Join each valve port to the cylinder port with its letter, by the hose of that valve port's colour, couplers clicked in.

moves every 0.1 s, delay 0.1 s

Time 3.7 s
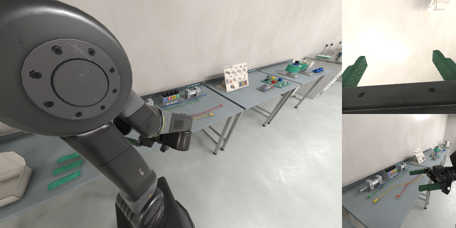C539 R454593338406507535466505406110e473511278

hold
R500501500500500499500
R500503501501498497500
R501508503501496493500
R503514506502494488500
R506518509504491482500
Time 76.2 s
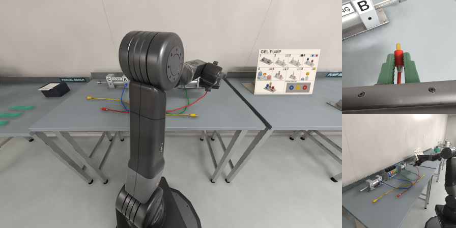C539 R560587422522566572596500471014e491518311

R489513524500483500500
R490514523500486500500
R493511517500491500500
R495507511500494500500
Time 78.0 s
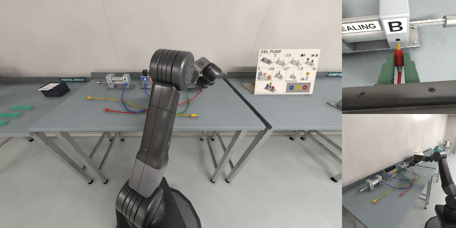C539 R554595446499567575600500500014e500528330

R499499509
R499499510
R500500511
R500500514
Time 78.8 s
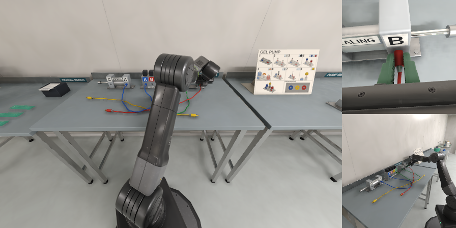C539 R554595453498568573600501501014e502532337

R500500508
R500500503
R499499498
R499499493
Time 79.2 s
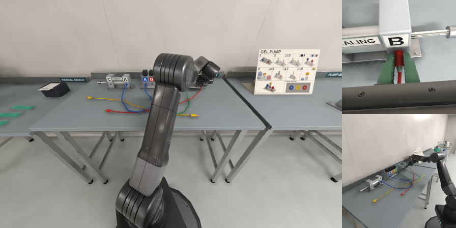C539 R554595452499567574600500501014e502532335

R499498493
R499498493
hold
hold
R499498496499499500510
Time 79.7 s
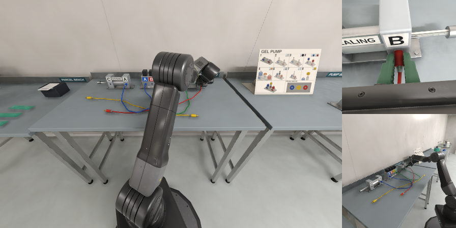C540 R554595451500566575600500500014e501530333

R499498499499499500513
hold
R500498499
hold
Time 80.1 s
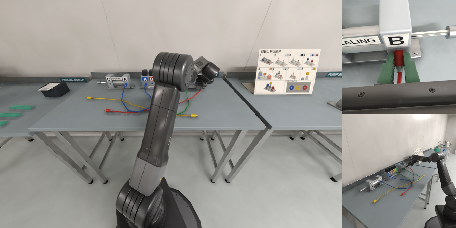C539 R554595451499566575600500501023e501531334

R500498498
R498492494500497500500
R496484490500493500500
R487481485500490500500
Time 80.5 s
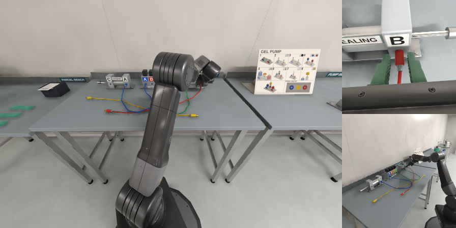C539 R554592450497566575600500504027e501531333

R476484481500488500500
R462490477500487500500
R452497476499486500500
R446500476499485500500
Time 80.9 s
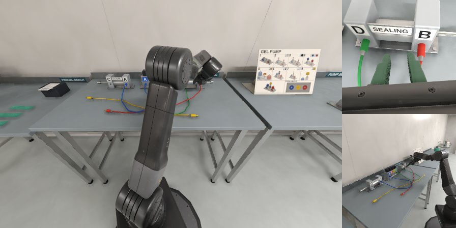C539 R541587442484567573598500522027e498526326

R446500476500485500500
R446500475500486500500
R446500475500486501500
R447500474499485501500
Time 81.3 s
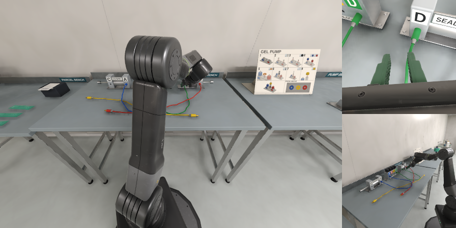C539 R518588432469567568591499542027e491520317

R447500474499485500500
R446500475500486500500
R446500475500486500500
R447500474499485500500
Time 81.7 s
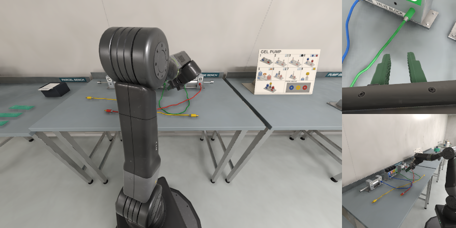C539 R495588421455567560580500560027e484516308

R447500474499485500500
R447499475500486500500
R447499474500486500500
R448499474500485500500
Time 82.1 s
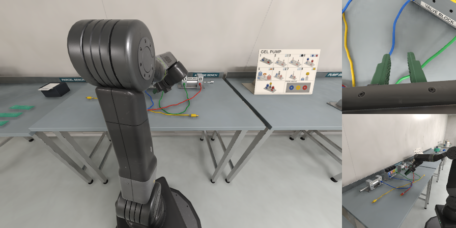C539 R473588410444567548565500576027e478513300

R448500474500485500500
R448501474499486500500
R448501474499486500500
R449502474500486500500
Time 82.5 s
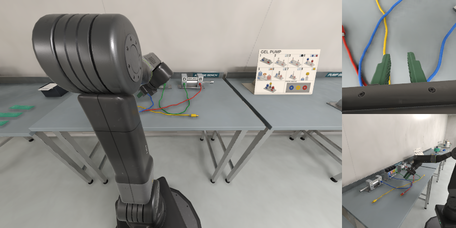C539 R450588399435568535548500588027e474512294

R449503474500486501500
R449506474500486501500
R451508475500486500500
R457509478500487500500
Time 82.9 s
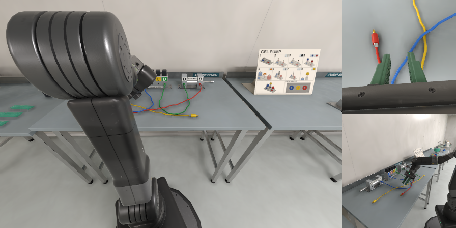C539 R428591388429568521528500596027e472512290

R465510482500490500500
R475509487500493500500
R485506492500496500500
R494502496
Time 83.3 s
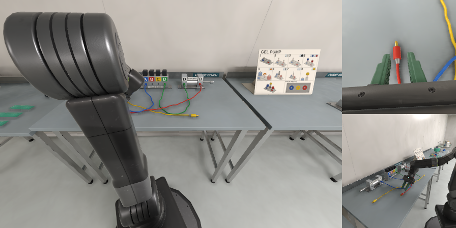C539 R414595381428568511515500599027e470512291

hold
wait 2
R500500500
hold
R500501501500499500500
